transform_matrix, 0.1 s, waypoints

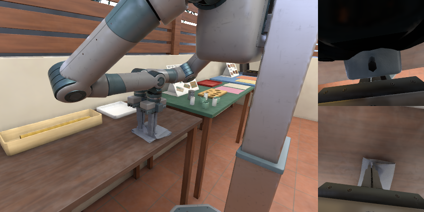R 420 58 34, -4 1 -100, -2 -100 0, 3. L 334 70 34, 4 0 -100, -3 -100 0, 4. Base. Camera -155 619 430, 60 -73 -33, -76 -65 4
right matrix: 0.999 -0.025 -0.044 0.420 -0.025 -1.000 0.005 0.058 -0.044 -0.004 -0.999 0.034; gripper: 0.003
left matrix: 0.999 -0.027 0.044 0.334 -0.027 -1.000 -0.001 0.070 0.044 0.000 -0.999 0.034; gripper: 0.004
base: 0.000 0.000 0.000

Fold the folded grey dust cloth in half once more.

right matrix: 0.998 -0.032 -0.047 0.426 -0.032 -0.999 0.011 0.060 -0.047 -0.009 -0.999 0.026; gripper: 0.002
left matrix: 0.999 -0.028 0.044 0.339 -0.028 -1.000 0.003 0.079 0.044 -0.004 -0.999 0.026; gripper: 0.002
base: 0.000 0.000 0.001
